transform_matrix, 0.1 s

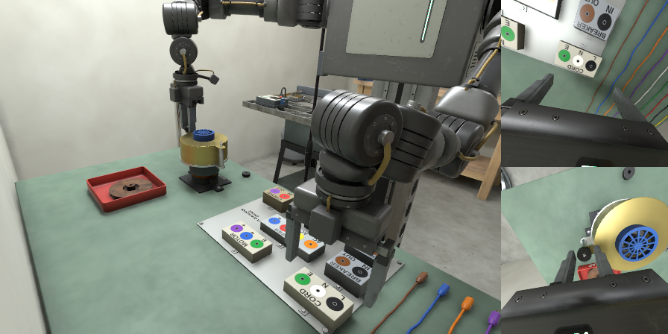R 438 -425 1008, 0 0 -100, 14 99 0, 34. L 640 153 959, 0 0 -100, 0 100 0, 110. Base. Camera 956 278 1253, -69 -60 -40, -67 74 3
right matrix: -0.990 0.143 -0.001 0.438 0.143 0.990 0.000 -0.425 0.001 0.000 -1.000 1.008; gripper: 0.034
left matrix: -1.000 0.000 0.000 0.640 0.000 1.000 0.000 0.153 0.000 0.000 -1.000 0.959; gripper: 0.110
base: 0.000 0.000 0.000

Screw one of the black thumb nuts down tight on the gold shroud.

right matrix: -0.952 -0.306 -0.002 0.438 -0.306 0.952 0.000 -0.425 0.002 0.000 -1.000 1.008
